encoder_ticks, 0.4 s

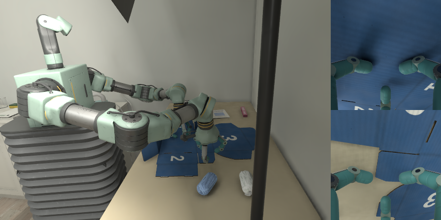R joints 76 27 -77 70 110 -93 4, 623 -136 816, 11 23 -97, 41 88 26, 46, tips 0 -31 133, 27 16 132, -27 15 132. L joints 62 25 -63 89 -146 112 59, 527 89 786, 1 -22 -98, 76 64 -14, 47, tips 0 31 131, 28 -16 133, -26 -16 132. Torso joints 295. Base. Camera 477 -877 1273, -2 95 -32, 100 -1 -9
2912,2350,1170,2844,3296,989,2096,46,0,-31,133,27,16,132,-27,15,132,2748,2338,1335,3062,389,3323,2725,47,0,31,131,28,-16,133,-26,-16,132,295,0,0,2048

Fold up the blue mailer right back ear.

2889,2338,1171,2825,3273,1010,2078,46,0,-31,133,27,16,132,-27,15,132,2719,2331,1341,3024,405,3292,2696,58,0,46,141,33,-9,136,-27,-15,132,294,0,0,2048
